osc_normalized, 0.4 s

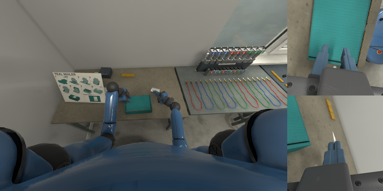R 557 -136 163, 81 51 -29, 42 -16 89, 0. L 501 88 164, 12 -35 -93, -99 0 -13, 28. Base. Camera 100 -4 858, 53 -4 -85, -7 -100 0

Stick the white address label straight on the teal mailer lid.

[-0.348, 0.487, -0.021, -0.007, -0.023, 0.322, 0.97, 0.096, -0.147, 0.024, -0.001, 0.110, 0.013, 0.41, 0.000, 0.000, 0.000]
